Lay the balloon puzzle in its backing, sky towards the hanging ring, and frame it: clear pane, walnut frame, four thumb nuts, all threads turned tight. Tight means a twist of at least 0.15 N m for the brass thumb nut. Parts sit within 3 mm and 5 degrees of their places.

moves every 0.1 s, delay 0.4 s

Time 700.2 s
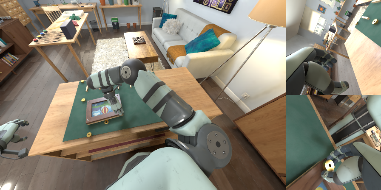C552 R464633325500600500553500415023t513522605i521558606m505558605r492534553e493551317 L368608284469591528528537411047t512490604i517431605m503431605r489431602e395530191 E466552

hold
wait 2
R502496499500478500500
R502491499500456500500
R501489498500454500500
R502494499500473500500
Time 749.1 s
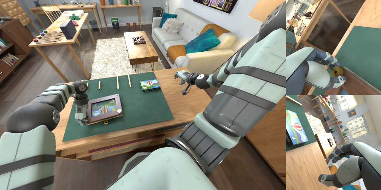C552 R559608366506591540454467582039t513513605i520565605m505565606r492534555e568511300 L416634309501600499501501600022t513478604i520445606m505443606r492464547e431557275 E466552

Li499498500r500501504
Li500501500r500501504
Lr500501504
hold
hold
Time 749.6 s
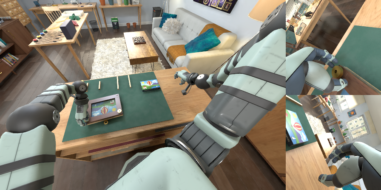C552 R559608366506591540454467582039t513513605i520565605m505565606r492534555e568511299 L416634309500600499501501600040t513486604i520433605m505434605r492465551e431557275 E466552

hold
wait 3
L500496497501478500500
L501491497501456500500
L499489497500447500500
L500490498500446500500
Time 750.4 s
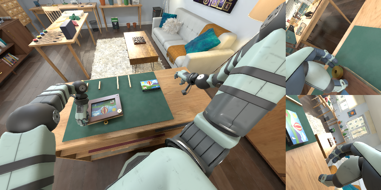C552 R559608366506591540454467582039t513513605i520565605m505565606r492534555e568511299 L416634309500600499501501600040t513487604i520434605m505435606r492466556e431557275 E466552

L501493498500447500500
L501497499500447499500
L501500499501448500500
L500500499501448500500
L500499499500447500500
